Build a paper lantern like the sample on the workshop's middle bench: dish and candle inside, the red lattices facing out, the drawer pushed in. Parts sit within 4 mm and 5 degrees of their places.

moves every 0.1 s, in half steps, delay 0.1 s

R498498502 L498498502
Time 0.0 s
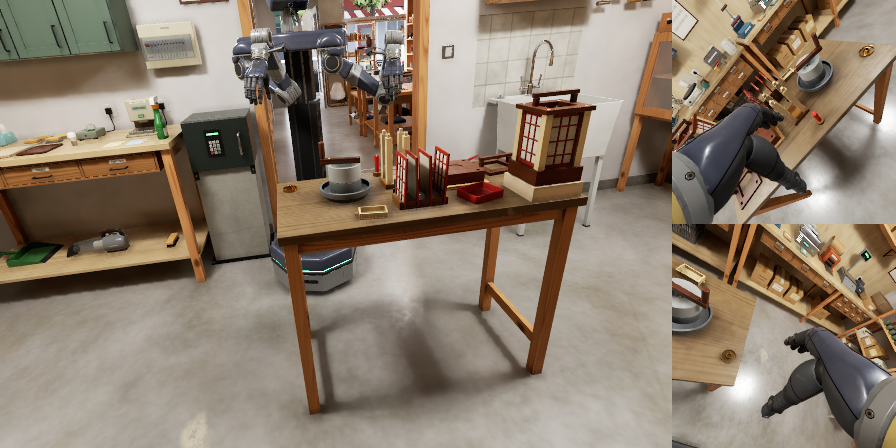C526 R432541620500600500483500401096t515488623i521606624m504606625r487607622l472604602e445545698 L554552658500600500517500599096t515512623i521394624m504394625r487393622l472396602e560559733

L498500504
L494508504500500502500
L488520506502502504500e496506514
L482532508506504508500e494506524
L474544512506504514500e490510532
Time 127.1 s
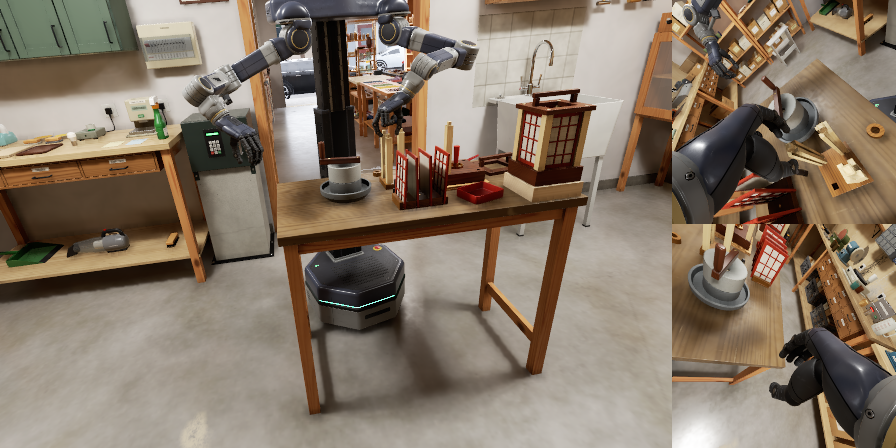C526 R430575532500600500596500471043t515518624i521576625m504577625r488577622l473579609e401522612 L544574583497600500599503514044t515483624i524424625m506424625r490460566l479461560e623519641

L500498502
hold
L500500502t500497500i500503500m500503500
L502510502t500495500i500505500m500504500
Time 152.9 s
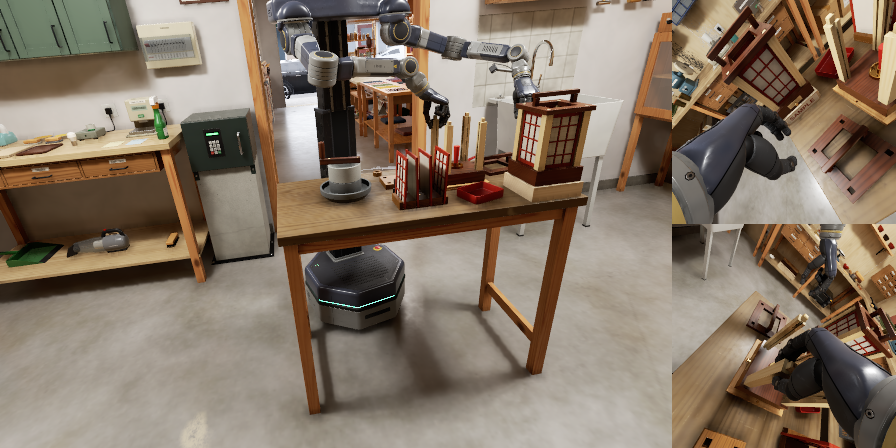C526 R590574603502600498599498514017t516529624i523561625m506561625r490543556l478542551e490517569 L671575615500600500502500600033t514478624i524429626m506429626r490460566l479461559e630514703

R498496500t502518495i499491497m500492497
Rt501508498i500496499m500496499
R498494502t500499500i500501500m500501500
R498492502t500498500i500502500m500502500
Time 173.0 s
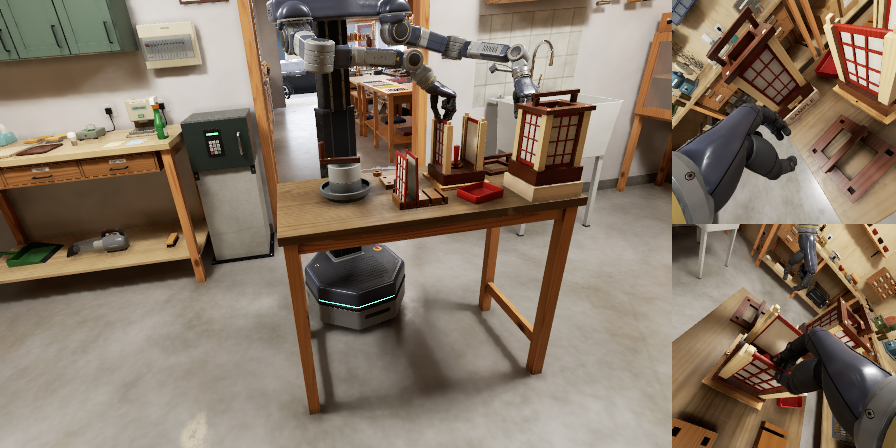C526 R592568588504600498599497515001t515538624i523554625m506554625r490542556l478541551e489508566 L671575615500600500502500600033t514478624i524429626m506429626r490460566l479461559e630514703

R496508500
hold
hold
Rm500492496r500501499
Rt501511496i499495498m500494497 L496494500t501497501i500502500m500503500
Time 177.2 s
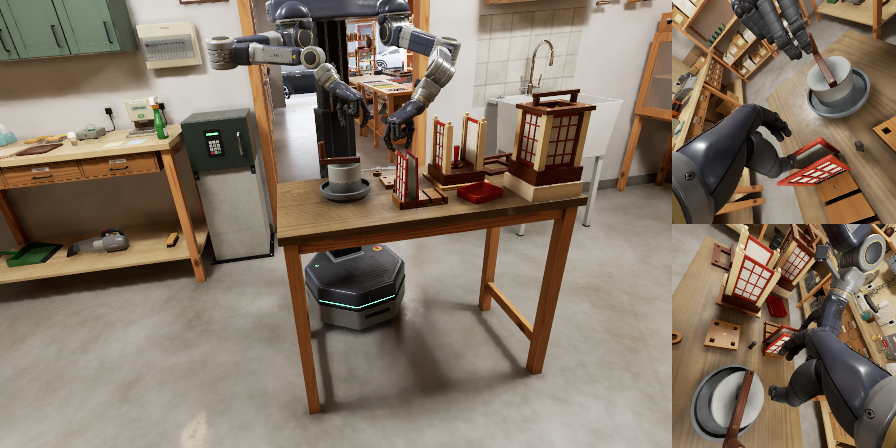C526 R513560568500600500596500472050t515514624i524579625m506580626r490540566l479540559e411500585 L547575541499600499599502514028t515475624i524432626m506432626r490460566l479461559e598514614

hold
L502506504
L504516504
L504522504
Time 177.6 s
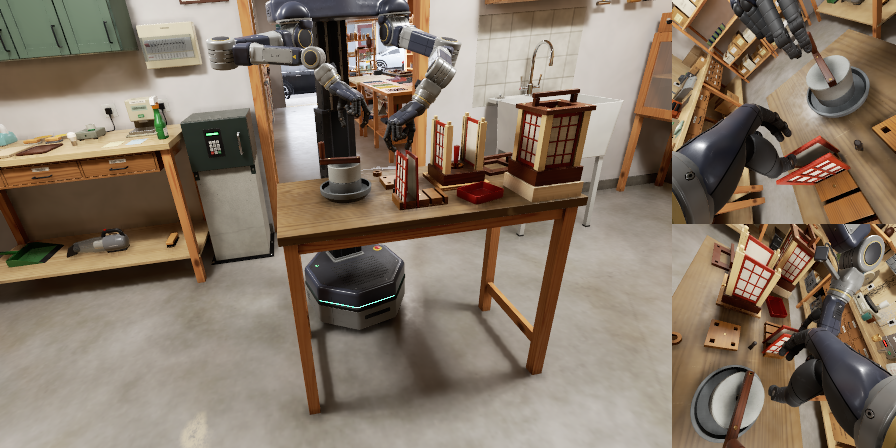C526 R513560568500600500596500472050t515514624i524579625m506580626r490540566l479540559e411500585 L548577541499600499599502514028t515475624i524432626m506432626r490460566l479461559e598515614

R502498502 L502522504
L500518502
L500514502
L502510504
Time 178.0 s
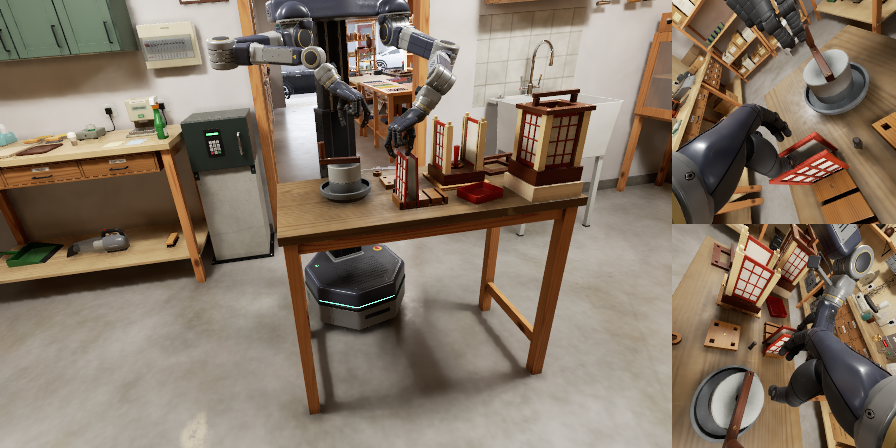C526 R513560567500600500596500472050t515514624i524579625m506580626r490540566l479540559e411500585 L548582541498600499599502514028t515475624i524432626m506432626r490460566l479461559e596517614

hold
hold
hold
Lt500497500i500505500m500505500
Lt500496500i500506500m500506500
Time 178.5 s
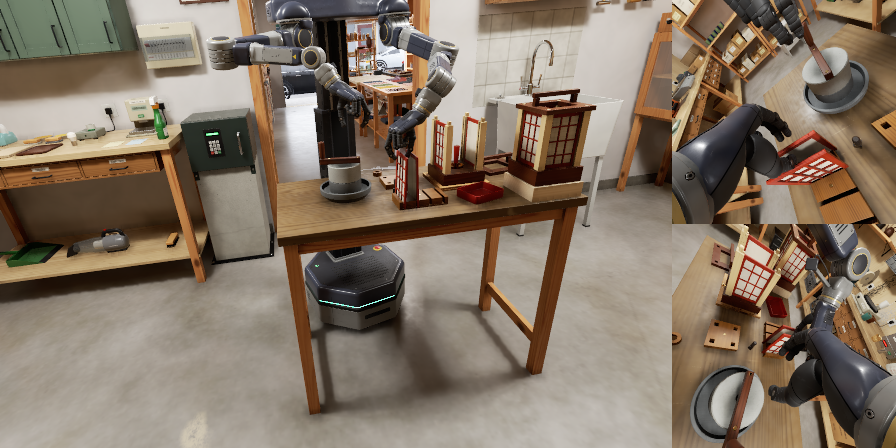C526 R513560567500600500596500472050t515514624i524579625m506580626r490540566l479540559e411500585 L548582541499600499599502514027t515475624i524433626m506433626r490460566l479461559e596517614

Lt500496500i500506500m500506500
Lt500496500i500506500m500506500
Lt500496500i500506500m500506500
Lt500496500i500506499m500506499
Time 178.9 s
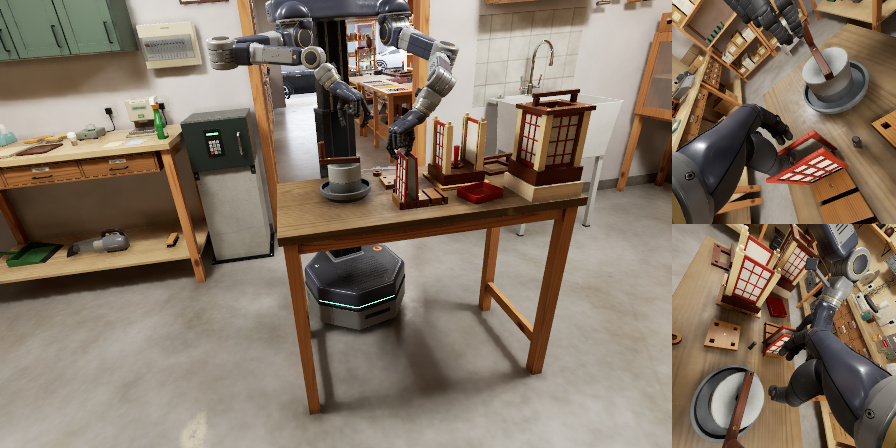C526 R513560567500600500596500472050t515514624i524579625m506580626r490540566l479540559e411500585 L548582541499600499599502514014t515469624i524441626m506441626r490460566l479461559e596517614

Lt500496500i500506499m500506499
Lt500496500i500505500m500506500
Lt500496500i500504500m500505500
Lt500495500i500504500
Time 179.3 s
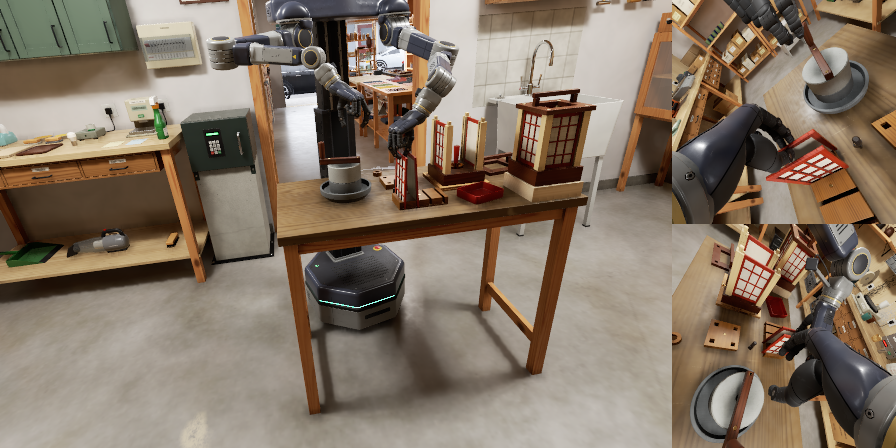C526 R513560567500600500596500472050t515514624i524579625m506580626r490540566l479540559e411500585 L548582541499600499599502514004t515466625i524447626m507447626r490460566l479461559e596517614

Lt501495498i499502499m500502498
Lt501489496i498504498m499504497r500500497l500500498
Lt502484494i498506497m499507496
Lr500500497l501500497
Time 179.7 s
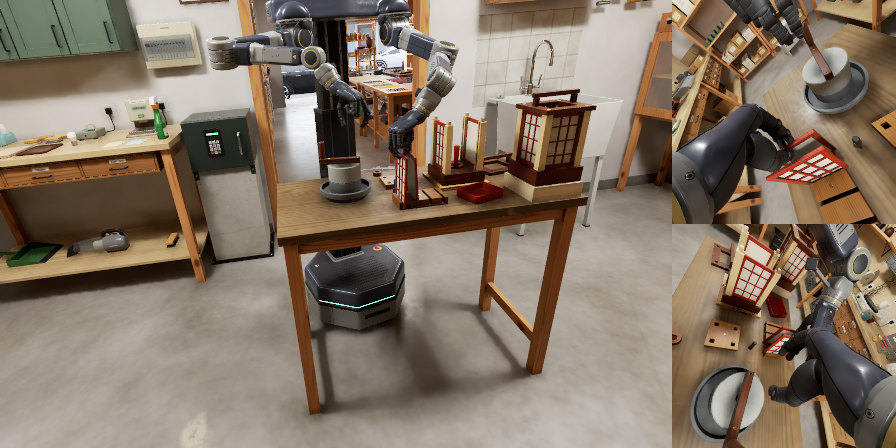C526 R513560567500600500596500472050t515514624i524579625m506580626r490540566l479540559e411500585 L548582541499600499599502514001t515464624i523447625m506448625r490460564l479461558e596517614

Li498507497m499508496r500500497
Ll501499498
Lr500500497l500500498
hold
Lm500507497r500499497l500500498
hold
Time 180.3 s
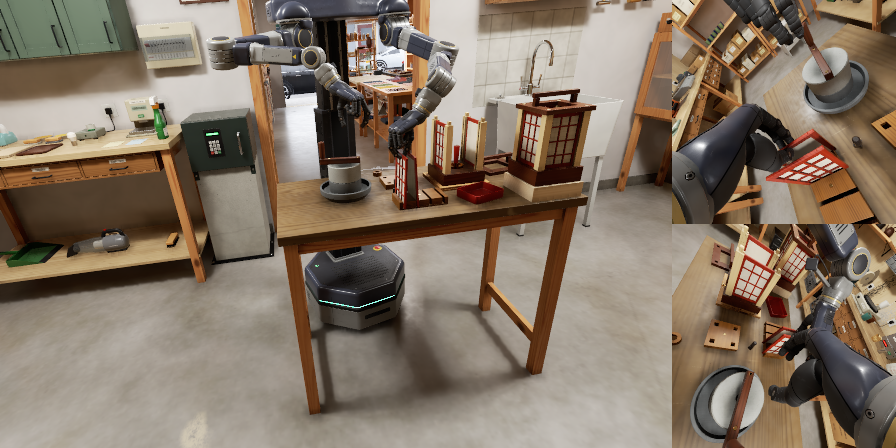C526 R513560567500600500596500472050t515514624i524579625m506580626r490540566l479540559e411500585 L548582541498600499599502514001t515464624i523448625m506448625r490460559l479460553e596517614

Lt501485495r500499498l500499498
hold
Li499506498r500499498l500499498
hold
hold
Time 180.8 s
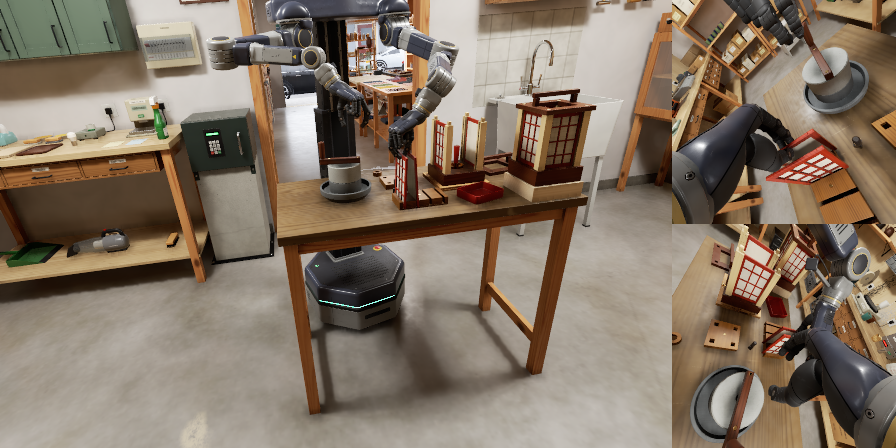C526 R513560567500600500596500472050t515514624i524579625m506580626r490540566l479540559e411500585 L548582541498600499599502514001t515463624i523447625m506448625r490458556l478459551e596517614

L500476504r499498499l500499500
L500450502e510472496
L502428502e514460494
L502416504e516458496
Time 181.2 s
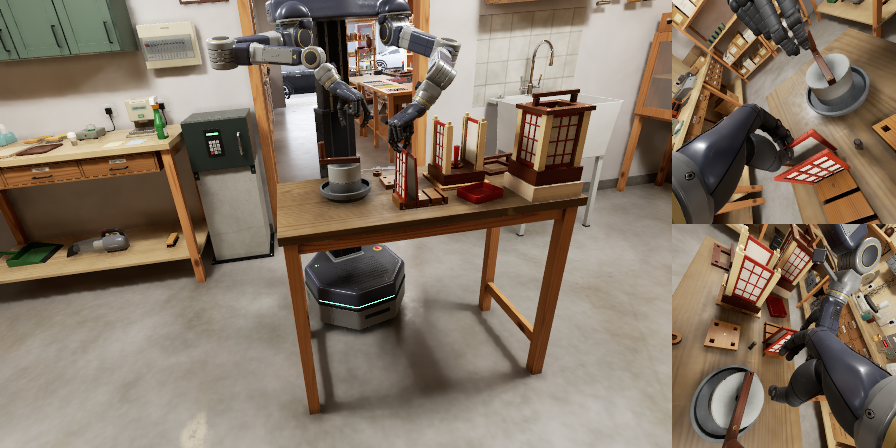C526 R513560567500600500596500472050t515514624i524579625m506580626r490540566l479540559e411499585 L548573541499600499599501514001t515463624i523447625m506448625r489457556l478458551e599512614

L500404504502500502500e512454496
L502394504e508452494
L500390502500500500500e506448496
L502392504e502448494
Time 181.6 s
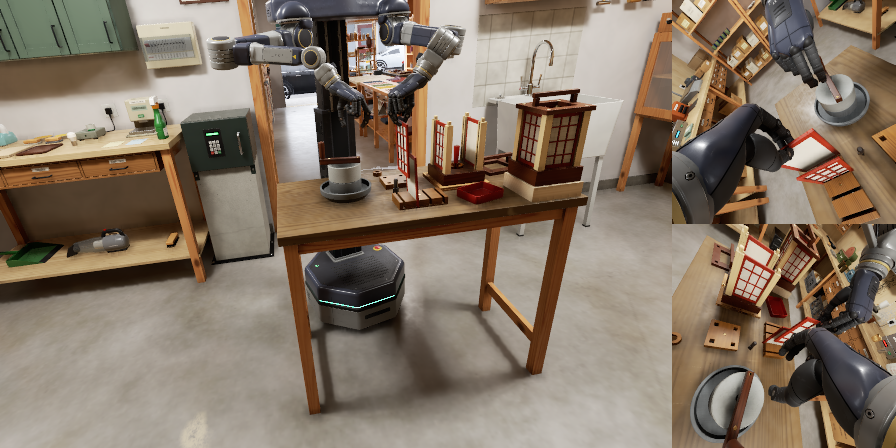C526 R513560567500600500596500472050t515514624i524579625m506580626r490540566l479540559e411500585 L548551541498600500599502514001t515463624i523447625m506448625r489457556l478458551e602502614

L504392506500498500500e502444496
L510392506500494500500e504446502
L520396514500486500500e518450512
L534402522500476502500e538454528
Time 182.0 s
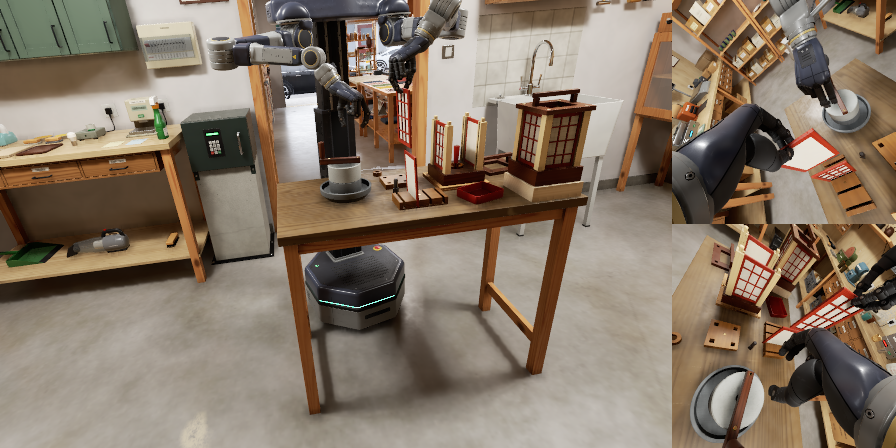C526 R513560567500600500596500472050t515514624i524579625m506580626r490540566l479540559e411500585 L550527542498600499598502519001t515463624i523447625m506448625r489457556l478458551e605490615

L554416531500462502500e559458551
L571432541500450502500e571460567
L581454547500442502500t501486495m499508495e577468587
L585476551500438502500e571472595
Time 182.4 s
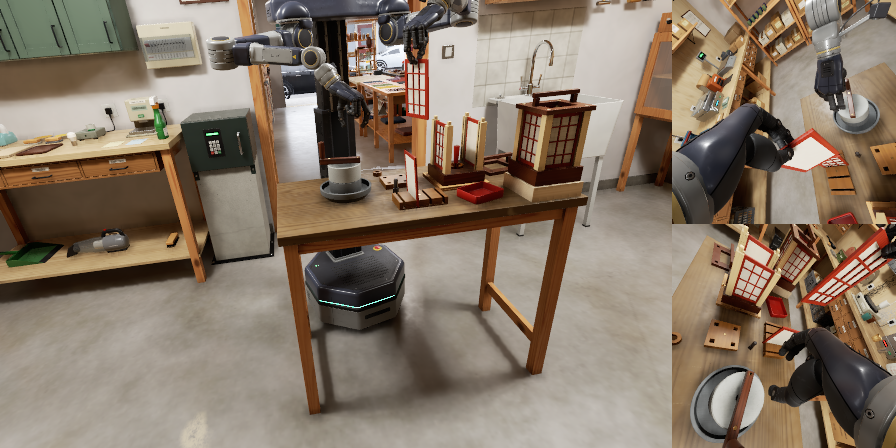C526 R513560568500600500596500472050t515514624i524579625m506580626r490540566l479540559e411500585 L564512550498600498585503553001t515463624i523447625m506448625r489457556l478458551e620481630

L587490551500436500500e561472601
L585498549502434500500e551486599
L583500549502436502500e541512585
L585500549500436502500e535534576
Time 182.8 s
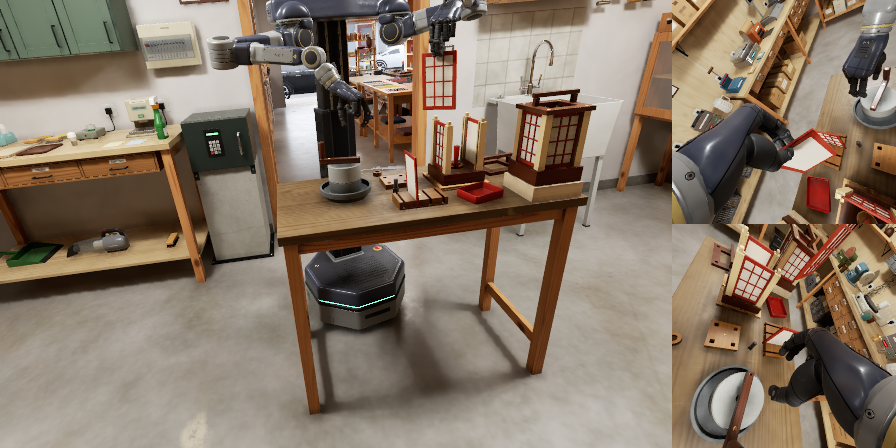C526 R513560568500600500596500472050t515514624i524579625m506580626r490540566l479540559e411499585 L583511561498600498550503586001t515463624i523447625m506448625r489457556l478458551e632478652

L587502549500436500500e527530572
L585506549500436500500e519526564
L579518547500438500500e513518560
L569530541500446500500e509506560
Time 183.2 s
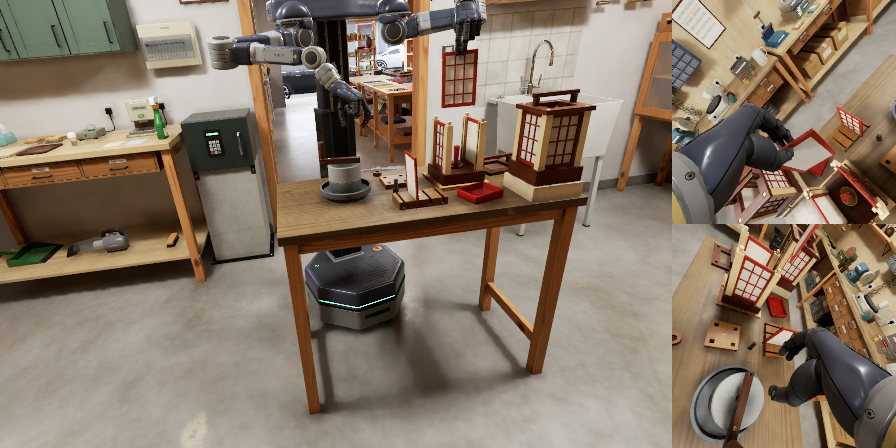C526 R513560568500600500596500472050t515514624i524579625m506580626r490540566l479540559e411499585 L602514571499600496504504600001t515463624i523447625m506448625r489457556l478458551e637484668

L546536529500464498500
L520538514500482498500
L504524504500494500500
L500508502
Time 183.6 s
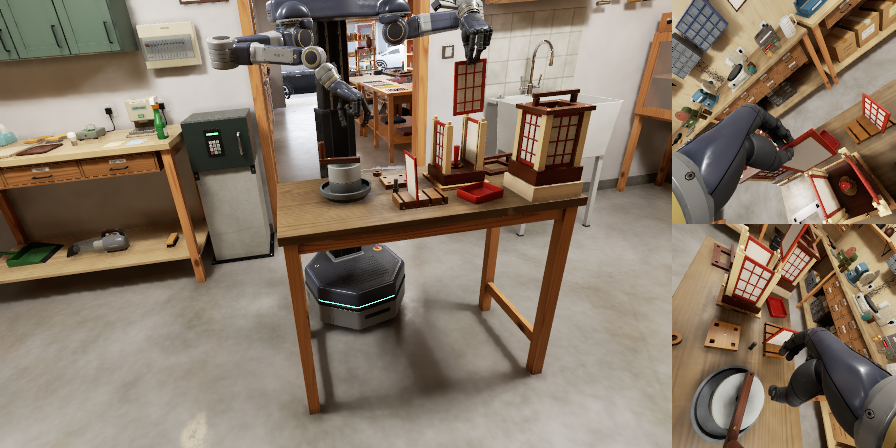C526 R513560568500600500596500472050t515514624i524579625m506580626r490540566l479540559e411499585 L609521575500600496486504599001t515463624i523447625m506448625r489457556l478458551e638486674

hold
hold
hold
hold
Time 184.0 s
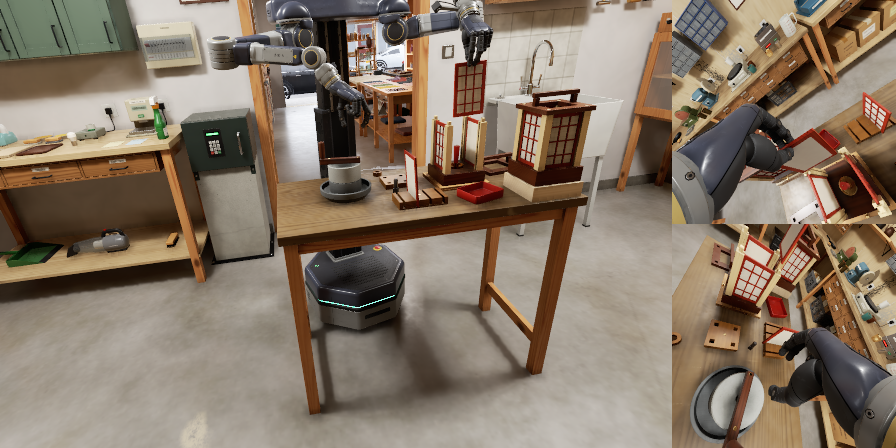C526 R513560568500600500596500472050t515514624i524579625m506580626r490540566l479540559e411499585 L609521575500600496486504599001t515463624i523447625m506448625r489457556l478458551e638486674

hold
L498500502
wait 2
L498498502t500486495i499507497m500507497
hold
L498500502
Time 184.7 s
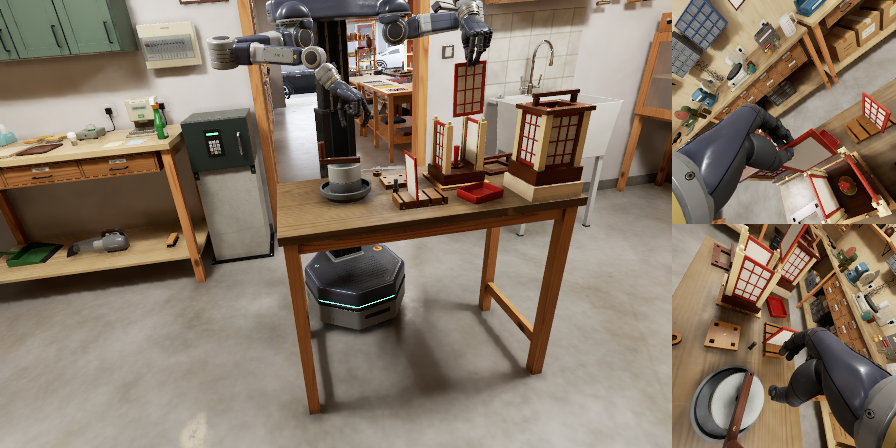C526 R513560568500600500596500472050t515514624i524579625m506580626r490540566l479540559e411499585 L609521575500600496486504599001t514463624i524448625m506448625r489457556l478458551e638486674

L498504502498504504500
L498504500496504506500
hold
hold
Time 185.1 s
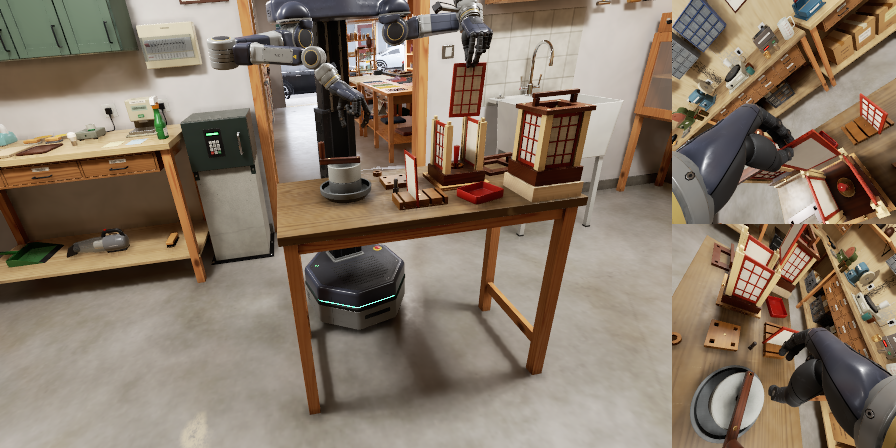C526 R513560568500600500596500472050t515514624i524579625m506580626r490540566l479540559e411499585 L608522575497600494488505599001t514463624i524448625m506447625r489457556l478458551e638488675

hold
hold
L498500504500496494500
L498500504500490490500
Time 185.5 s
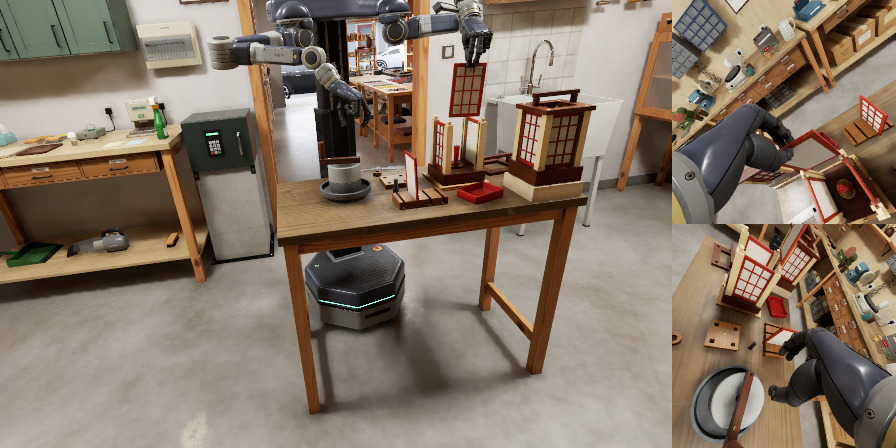C526 R513560568500600500596500472050t515514624i524579625m506580626r490540566l479540559e411499585 L609522575499600494487506599001t514463624i524448625m506447625r489457556l478458551e638488674

L498500502
Lm499509495
hold
hold
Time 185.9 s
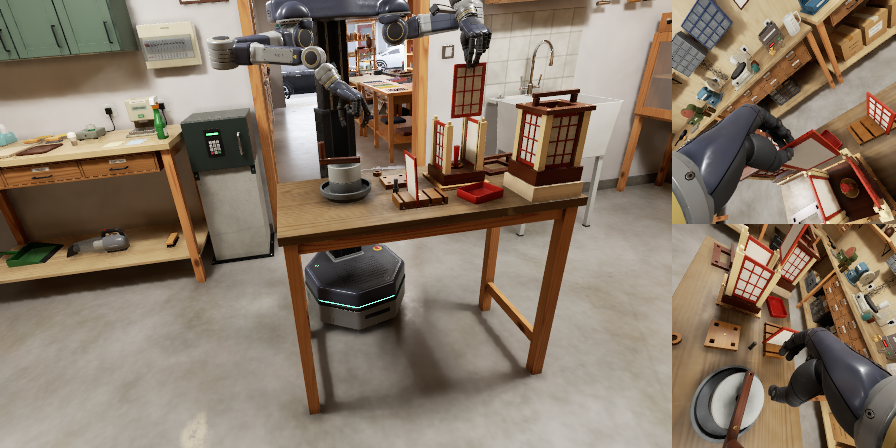C526 R513560568500600500596500472050t515514624i524579625m506580626r490540566l479540559e411499585 L609522575502600494484506598001t514463624i524448625m506448625r489457556l478458551e638486674

L500502502500498500500
L500508500500496500500
L498516502
L498524502e500508498
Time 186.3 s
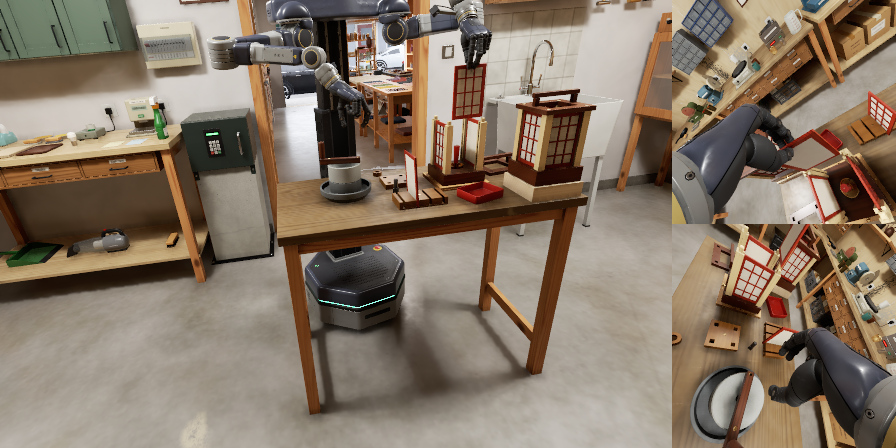C526 R513560568500600500596500472050t515514624i524579625m506580626r490540566l479540559e411499585 L609524574502600494482506598001t514463624i524448625m506448625r489457556l478458551e638487673

L498528502e500510498
L500526502e500512498
L500516504
hold
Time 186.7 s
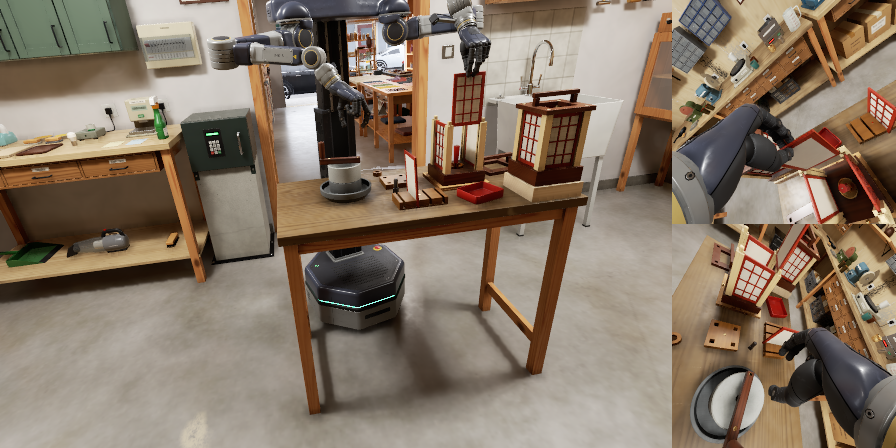C526 R513560568500600500596500472050t515514624i524579625m506580626r490540566l479540559e411500585 L609530574502600494482506598001t514463624i524448625m506448625r489457556l478458551e638489674

hold
hold
L498514500502502500500
L500532500
L500548502500502500500
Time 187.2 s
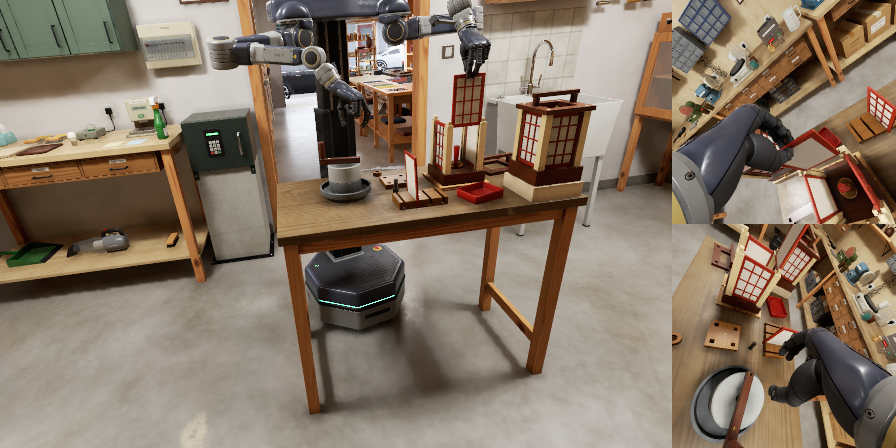C526 R513560568500600500596500472050t515514624i524579625m506580626r490540566l479540559e411500585 L609532574502600495483505598001t514463624i524448625m506448625r489457556l478458551e638491674

L500558502e500530504
L500564502e500534504
L498566504500500500500e498536500
L498566504e498536502
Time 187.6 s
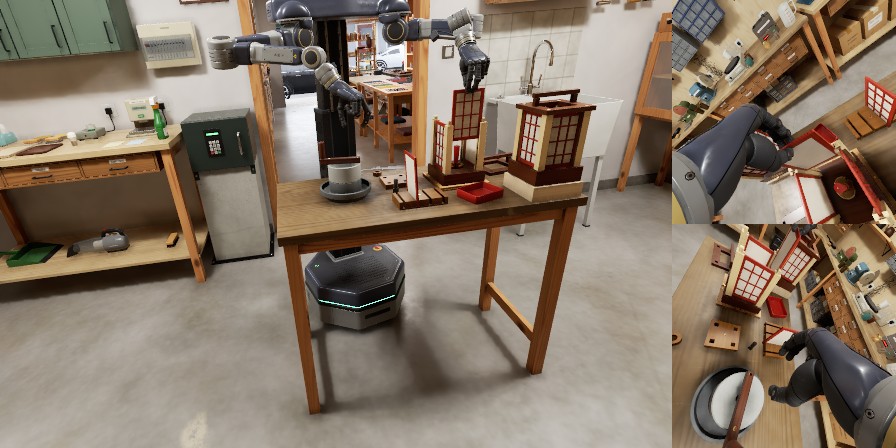C526 R513560568500600500596500472050t515514624i524579625m506580626r490540566l479540559e411499585 L609545574502600495483505599001t514463624i524448625m506448625r489457556l478458551e638499674

L498566502e496538500
L498566502e494540498
L500564502e494538500
L500556502t502486496i498506498
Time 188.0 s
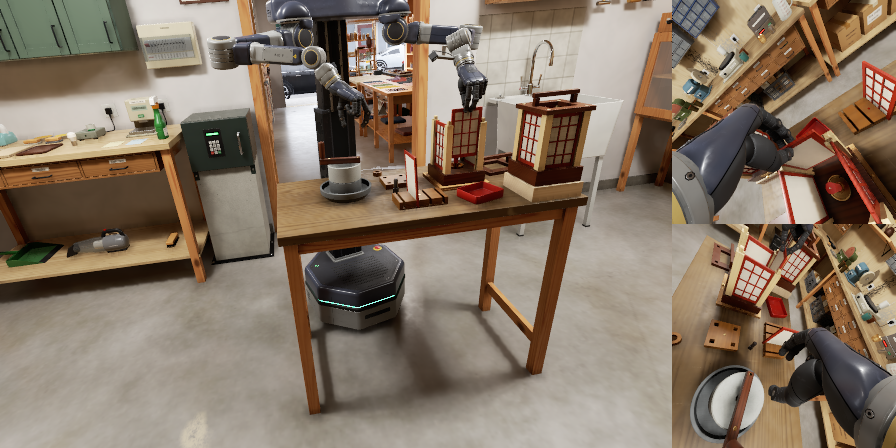C526 R513560568500600500596500472050t515514624i524579625m506580626r490540566l479540559e411499585 L609560574501600495484505599001t514463624i524448625m506448625r489457556l478458551e637507675

L498546502
L498534502
L500522502
hold
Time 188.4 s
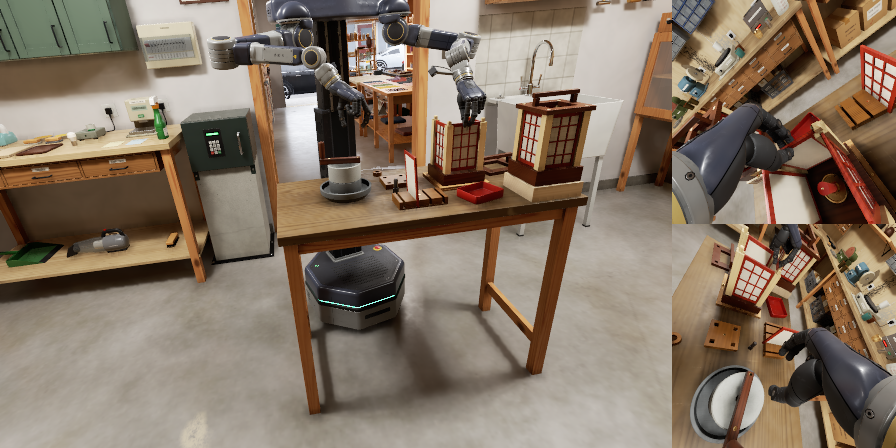C526 R513560568500600500596500472050t515514624i524579625m506580626r490540566l479540559e411499585 L609570574501600495483505599001t514463624i523448625m506448625r489457556l478458551e635512675

L500504504
hold
hold
L500502502t501493498i499503499m500504498
Lt500499500i500500501m500500501
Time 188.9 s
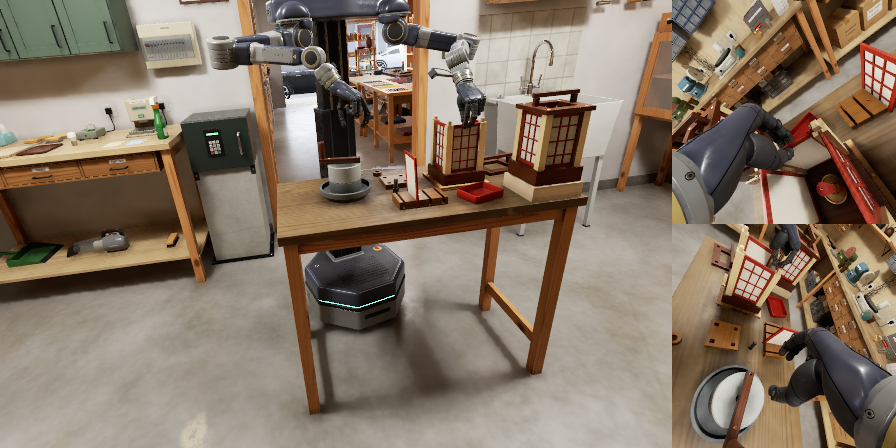C526 R513560568500600500596500472050t515514624i524579625m506580626r490540566l479540559e411499585 L609570574502600495484505598001t514464624i523448625m506448625r489457556l478458551e635513675

L500500502t500501500i500498500m500498500
L500494504t500503500i500497500m500497500
L498476502t500504499i500495499m500496499
L494456500500504500500t500507500i500490500m500491500r500501502l500501501e508466494
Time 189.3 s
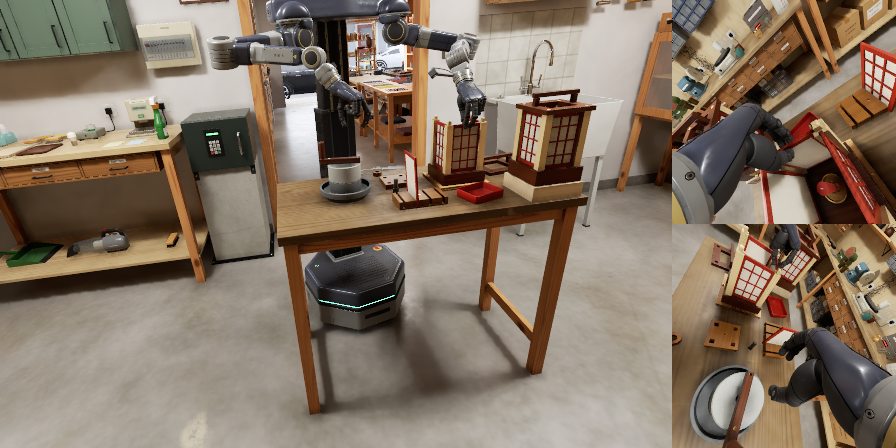C526 R513560568500600500596500472050t515514624i524579625m506580626r490540566l479540559e411499585 L609568574502600495483505598007t514467624i523444626m506444625r489457556l478458551e636512675

L474440488502520500500t500509500i500487500m500488500r501504504l501502505e510450478
L454434475502540500500t501506500m500490500r500501505l501501503
L438452463502554500500r500501503l501502505
L429476457502562500500r500499504l501501504
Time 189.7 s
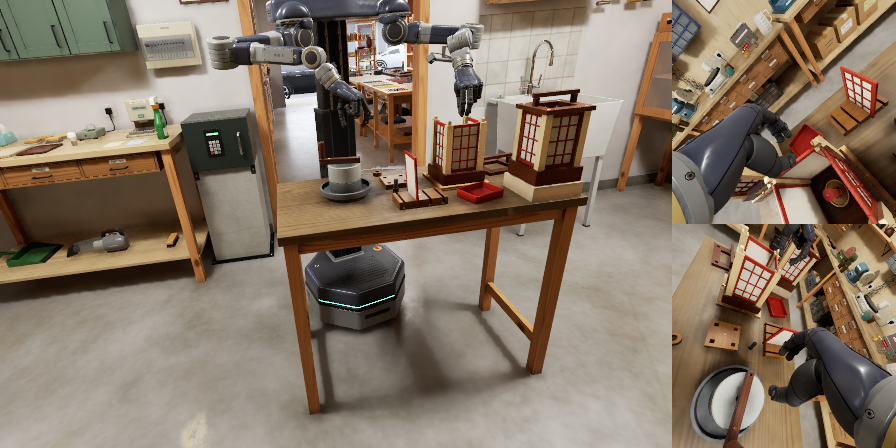C526 R513560568500600500596500472050t515514624i524579625m506580626r490540566l479540559e411499585 L600556569501600497510503599027t515474624i523432626m506432625r490459560l478460555e637502668

L425494455504564500500
L425502457504564500500r500499503
L425506459502566500500r500500502l500500502
L427508459500566500500e461522413
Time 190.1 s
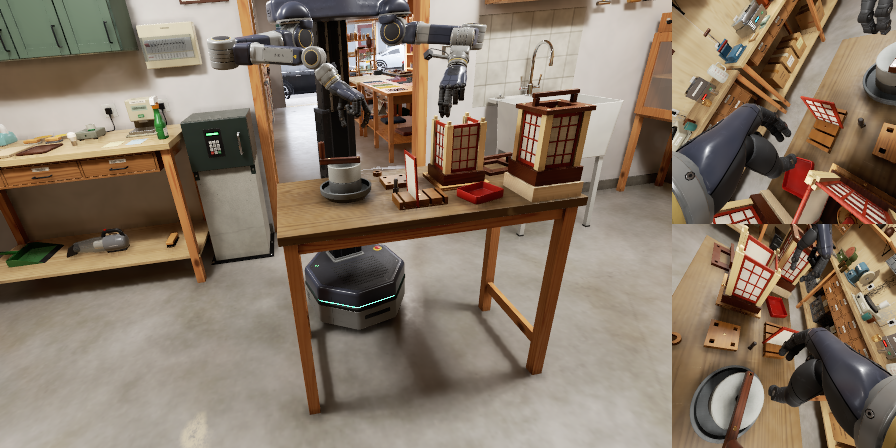C526 R513560567500600500596500472050t515514624i524579625m506580626r490540566l479540559e411499585 L584556559500600500556501583028t515474624i523431626m506432625r490459564l479461559e632505651

L425512457500566498500r500501501e451516407
L425516457502566498500r500501501e437516401
L425522457502566498500e423516399
L429532459500564498500e413514405
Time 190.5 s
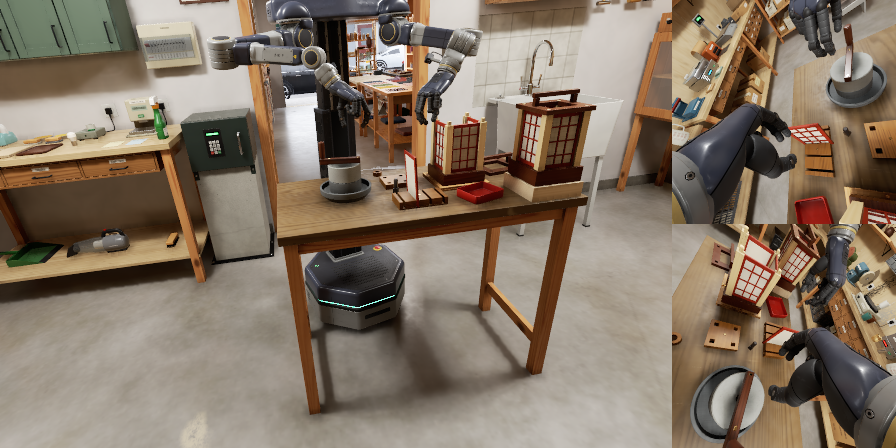C526 R513560568500600500596500472050t515514624i524579625m506580626r490540566l479540559e411499585 L567560549501600501589499546028t515475624i523431626m506432625r490460566l478461560e619509629

L438552465498556498500
L450566473498544498500
L472564488500524498500
L494548498498508498500
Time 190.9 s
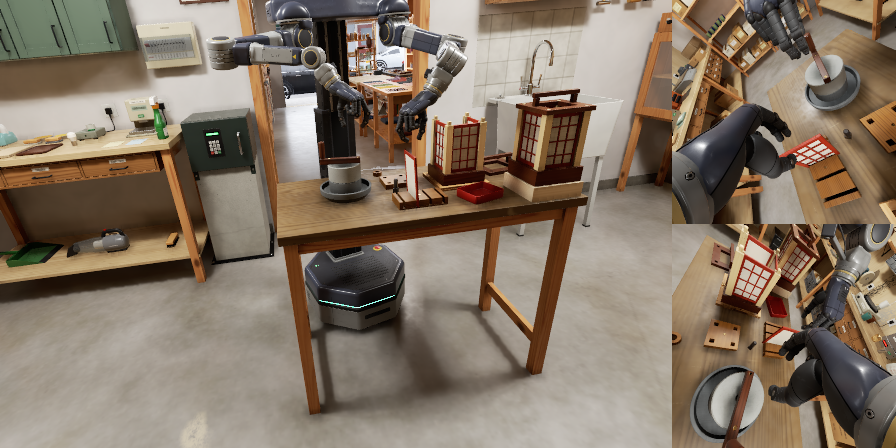C526 R513560567500600500596500472050t515514624i524579625m506580626r490540566l479540559e411499585 L556573543502600501599498514028t515475624i523431626m506432625r490460566l478461560e602514616

L504526504
hold
hold
L500498502500500500500
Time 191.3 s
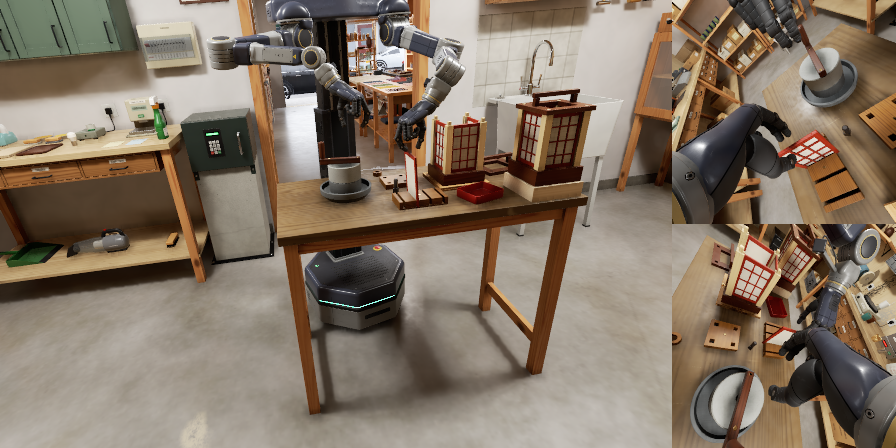C526 R513560568500600500596500472050t515514624i524579625m506580626r490540566l479540559e411499585 L556576543503600500599497514028t515475624i523431626m506432625r490460566l478461560e601515616

hold
hold
hold
hold
L504498504
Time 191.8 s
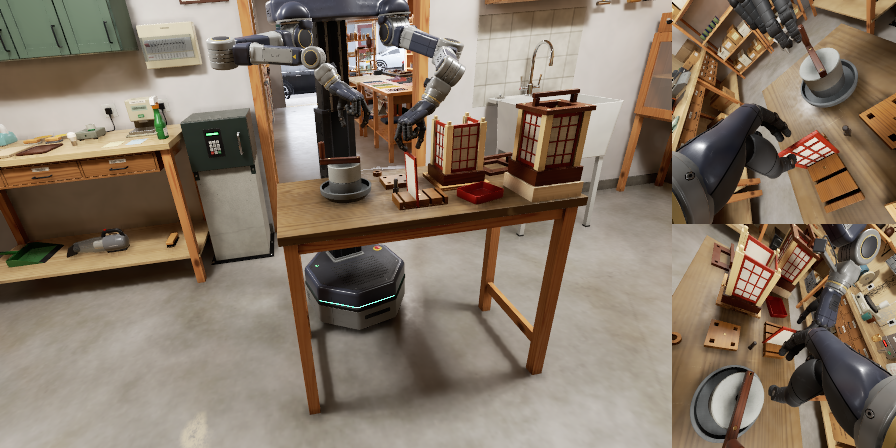C526 R513560567500600500596500472050t515514624i524579625m506580626r490540566l479540559e411499585 L556576543503600501599497514028t515475624i523431626m506432625r490460566l478461560e601515616

hold
hold
hold
L496506502500500498500t500496500i501506500m500505500
L494512500500500496500
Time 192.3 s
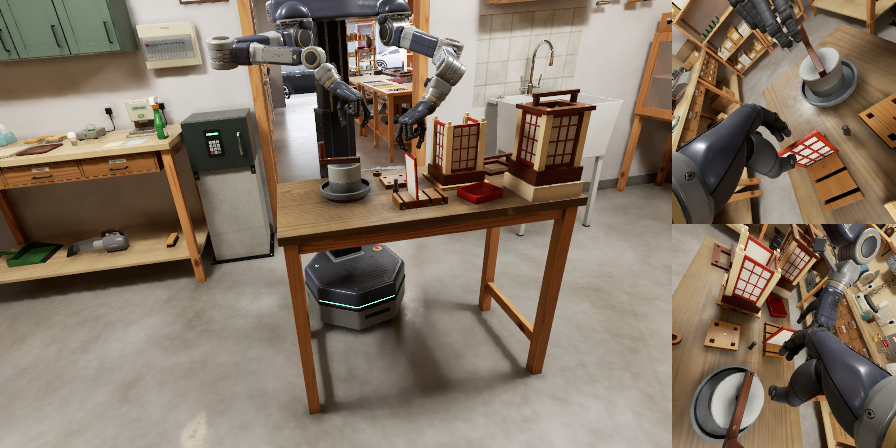C526 R513560567500600500596500472050t515514624i524579625m506580626r490540566l479540559e411499585 L557576543503600501599497514028t515474624i523432626m506432625r490460566l478461560e600515616

L496518502500500496500t500496500i500506499m500505500
L498520502t500496500i500506499m500505500
L500518504i500505500m500505500
L502514504t500497500m500505500
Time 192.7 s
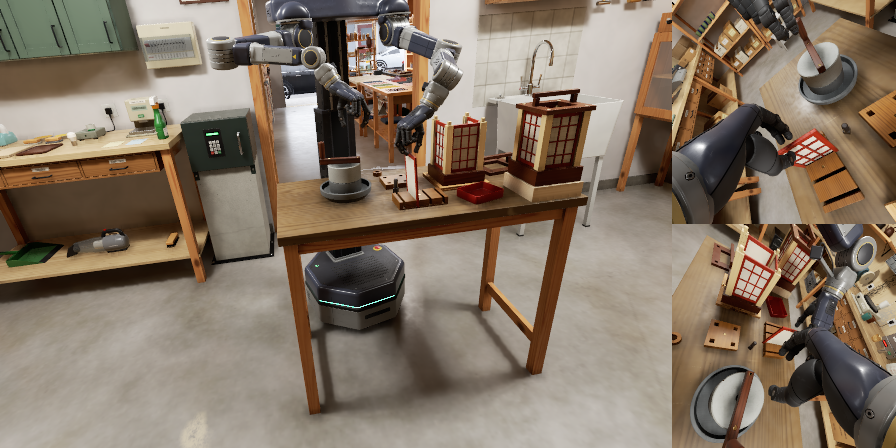C526 R513560567500600500596500472050t515514624i524579625m506580626r490540566l479540559e411499585 L556581542505600501599495514015t515469624i524440625m506439625r490460566l478461560e599517615

L502508504t500496500i500504500m500505500
Li500505500m500505500
Lt500496500i500505500m500505500
Lt500496500i500505500m500505500
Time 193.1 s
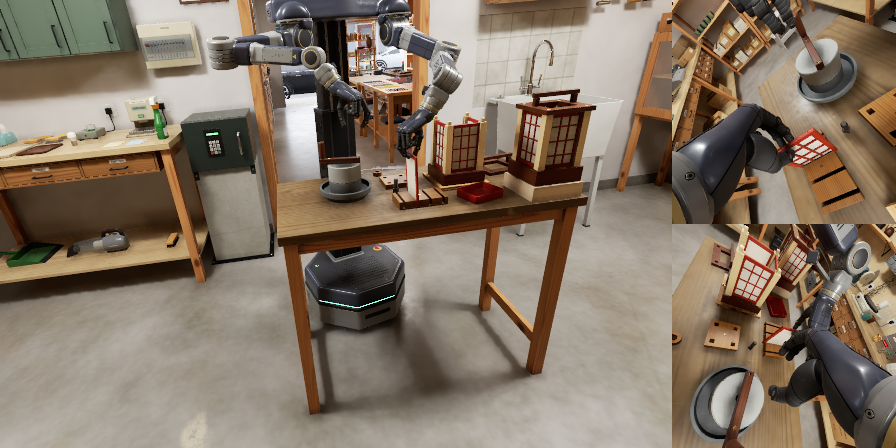C526 R513560568500600500596500472050t515514624i524579625m506580626r490540566l479540559e411499585 L556582542505600501599495514005t515465624i524445626m506445625r490460566l478461560e598518615

Lt499500500i499502500m500501500
Lt500494498i499503498m500502498l500500499
Lt501487496i498505498m499504497r500500497l501500497
Lt502484494i498506497m499506496
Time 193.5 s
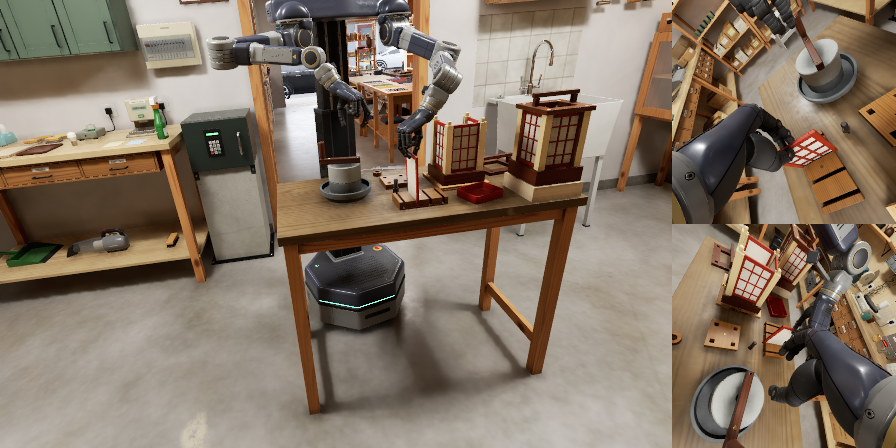C526 R513560568500600500596500472050t515514624i524579625m506580626r490540566l479540559e411499585 L556582542505600501599495514003t515465624i524447625m506447625r490460566l478461559e598517615

Lr500500497
Li498508497m500508497r500500497l501500497
L500494502
L500476502r500500497e502482496
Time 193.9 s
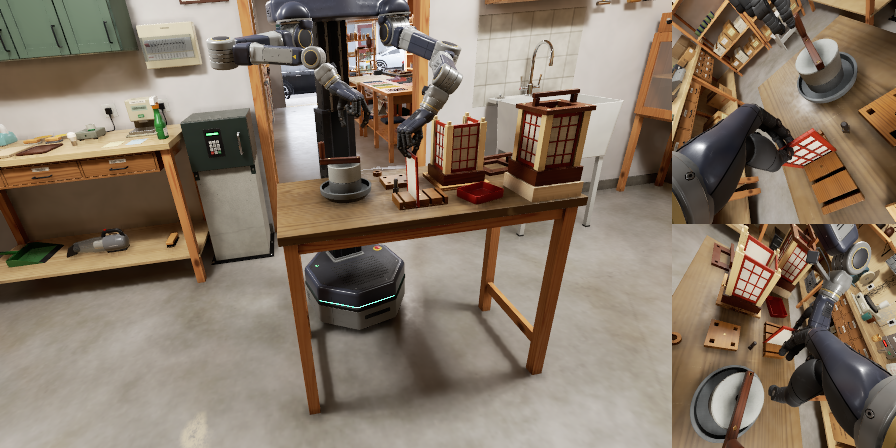C526 R513560567500600500596500472050t515514624i524579625m506580626r490540566l479540559e411499585 L556582542505600501599495514001t515463624i523447625m506447625r490460561l479461556e598517615

L500454504t501485495r500500497l500500498e510472496
L502434504e514468496
L502418504i499507497r500499498l500500498e514462496
L500404504
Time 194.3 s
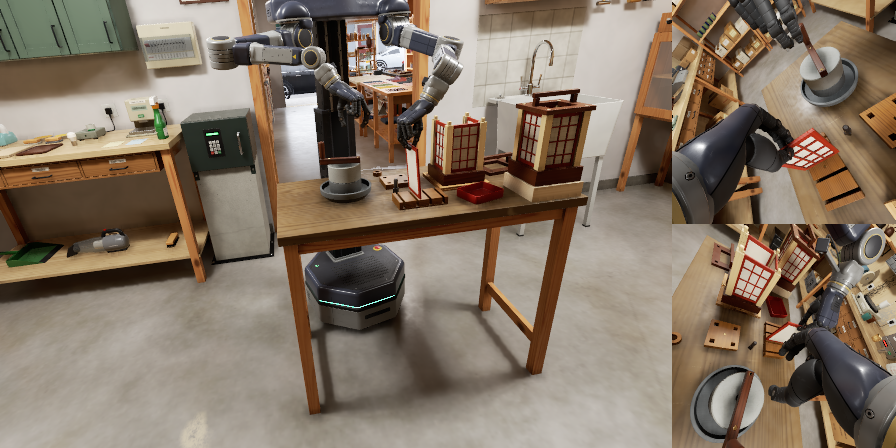C526 R513560567500600500596500472050t515514624i524579625m506580626r490540566l479540559e411499585 L556571542505600501599495514001t515463624i523447625m507448625r490460558l479461553e602510615

L500396504
L502392504500498500500r499499499l500499499
L504392506500496500500e508444496
L510396514502492500500e516442506
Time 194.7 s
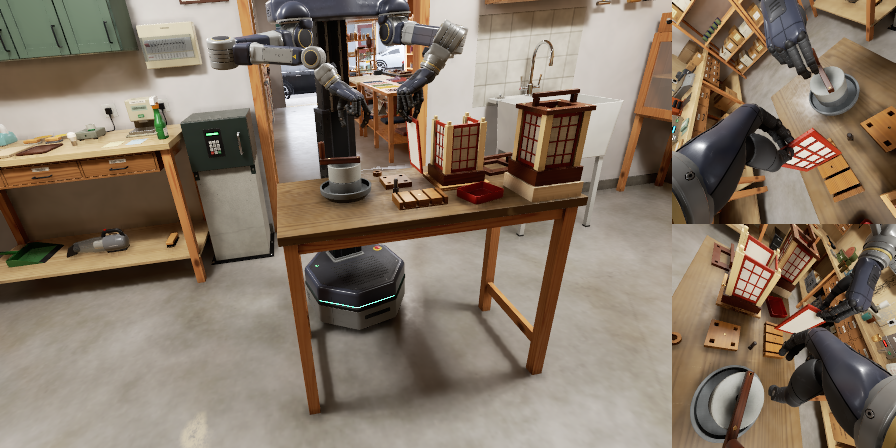C526 R513560567500600500596500472050t515514624i524579625m506580626r490540566l479540559e411499585 L556549542505600500599495515001t515463624i524447625m507448625r490459557l479460552e605499615

L518400526502484500500m499507496r500499499l500499499
L529406540500474502500
L541418553498464502500
L553434565498454504500e575468577
